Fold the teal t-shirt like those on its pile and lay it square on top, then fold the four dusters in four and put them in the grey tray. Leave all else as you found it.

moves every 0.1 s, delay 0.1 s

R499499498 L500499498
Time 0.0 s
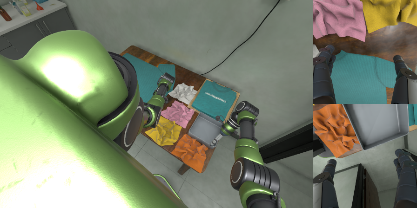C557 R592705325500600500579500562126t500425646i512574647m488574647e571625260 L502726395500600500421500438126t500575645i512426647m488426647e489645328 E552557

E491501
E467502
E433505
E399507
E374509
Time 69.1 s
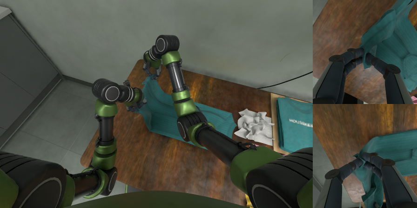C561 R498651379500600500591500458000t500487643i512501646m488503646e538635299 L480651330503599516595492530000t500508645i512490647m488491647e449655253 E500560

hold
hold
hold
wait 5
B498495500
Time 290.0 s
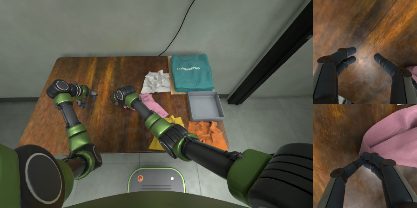C560 R441704367503597525599500487000t500493645i512503647m488503647e514636287 L394689361491599512580500559039t500529646i512473646m488472647e426651270 E500560

hold
R499500499
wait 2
Rt500506496i500496497m500495497
R500499499t500495499i500507499m500507499
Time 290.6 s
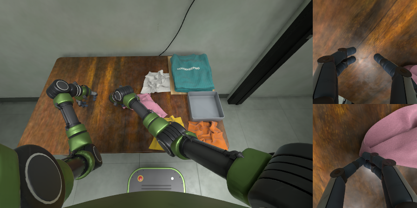C560 R440705366503597525599500488000t500493645i512503647m488503647e513635287 L394689361491599512580500559039t500529646i512473646m488472647e426651270 E500560

R499499499t500483500i500519500m500515500
R498498499t500479501i500524500m500522500
R498497499t500482501m500521501
R499496499m500513500
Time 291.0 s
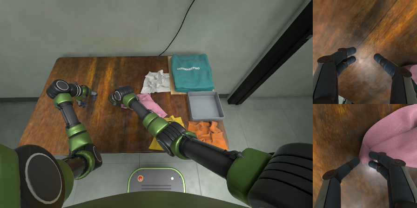C560 R439705366503597525599500488031t500474646i512523647m488522646e512635287 L394689361491599512580500559039t500529646i512473646m488472647e426651270 E500560

R500492499t500497500
R501488499m500502500
R502482499
R503477499
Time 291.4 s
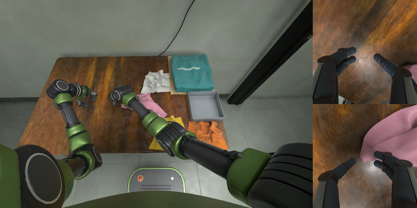C560 R439703366503597525599500488040t500471646i512528646m488528646e512635287 L394689361491599512580500559039t500529646i512473646m488472647e426651270 E500560

R506474500
R509473501
R519472505499499500500
R529472509498498500500
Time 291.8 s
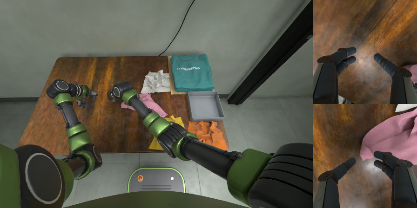C560 R440695367503597525599500488040t500471646i512528646m488528647e514636286 L394689361491599512580500559039t500529646i512473646m488472647e426651270 E500560

R542473514497497500500
R552475516497496500500
R557478517497497501500
R559481516497497500500
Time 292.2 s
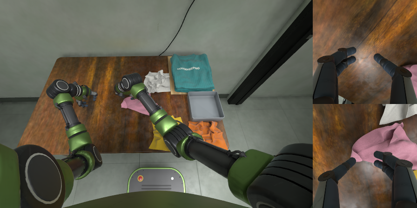C560 R455686372502598522600500492040t500471646i512528646m488528647e522639287 L394689361491599512580500559039t500529646i512473646m488472647e426651270 E500560

R559485514497499500500
R559487512497499500500
R560490511497500500500
R560491510497500500500
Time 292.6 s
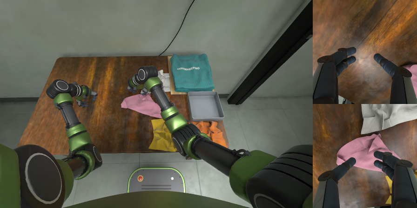C560 R473682376501598519600501493040t500471646i512528646m488528647e529641288 L393689361491599512580500559039t500529646i512473646m488472647e426651270 E500560

R557492509497500500500
R552494506
R544497504498500500500
R535498503
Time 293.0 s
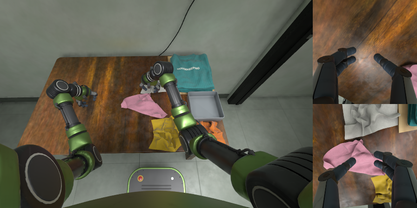C560 R490680379500599516600501493040t500471646i512528646m488528647e536643288 L393689361491599512580500559039t500529646i512473646m488472647e426651270 E500560

R523498502
hold
hold
hold
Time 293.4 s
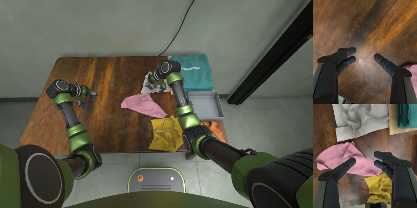C560 R496680379500599515600501493040t500471646i512528646m488528647e538643289 L393689361491599512580500559039t500529646i512473646m488472647e426651270 E500560

hold
R503500496499502500500t500504500i500496500m500496500 L507498501t500496500i500504500m500505500
R506502493499505500500t500503500i500498500m500498500 L515497503500499500500t500497500i500502500m500502500
R510504489499508500500t500507498i500495499m500495499 L525496505t500494498i500505499m500505499
R513506485499511500500t500501500i500499500m500499500 L533495507499498500500t500499500i500501500m500501500
